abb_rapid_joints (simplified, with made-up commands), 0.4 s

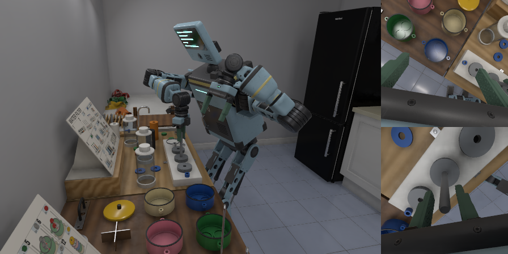R joints 127 -2 -101 99 -80 77 -25, 363 93 169, 0 0 -100, -82 -57 0, 36. L joints 98 79 -31 127 -85 108 -136, 395 393 381, 44 -1 -90, 0 -100 1, 110. Torso joints 424. Base. Camera 959 1128 654, -50 -80 -33, -85 53 1
T_ROB_R: MoveAbsJ [126.7,-2.4,-100.7,99.4,-79.9,77.3,-25.1], v10, fine, tool0;
T_ROB_R: g_MoveTo 35.7;
T_ROB_L: MoveAbsJ [98.1,79.1,-30.6,126.7,-85.3,108.0,-135.5], v10, fine, tool0;
T_ROB_L: g_MoveTo 110.0;
Set_torso [424.0];
Set_base [0.0,0.0,0.0];

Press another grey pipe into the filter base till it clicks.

T_ROB_R: MoveAbsJ [129.2,-1.9,-97.7,99.2,-77.0,80.1,-25.7], v80, fine, tool0;
